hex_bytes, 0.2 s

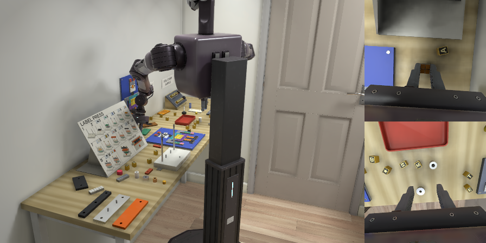R 153 655 2100, 0 100 0, 37 0 93, 47. L -268 742 1828, -12 95 -29, -92 0 40, 19. Base. Camera 766, 0 34 94, 100 -1 0

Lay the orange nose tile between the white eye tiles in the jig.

80080080080080080092784479E695800800800E60800800800
